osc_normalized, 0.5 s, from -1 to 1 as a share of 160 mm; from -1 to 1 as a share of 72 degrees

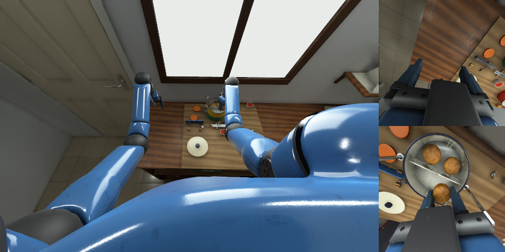R 592 -402 154, 0 0 -100, 36 -93 0, 41. L 634 74 246, 0 0 -100, 0 -100 0, 94. Base. Camera 95 -17 893, 48 -13 -87, -25 -97 0

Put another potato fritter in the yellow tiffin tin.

[0.004, 0.000, -0.271, 0.000, 0.000, 0.000, 0.13, 0.000, 0.000, 0.000, 0.000, 0.000, 0.000, -1.00, 0.000, 0.000, 0.000]
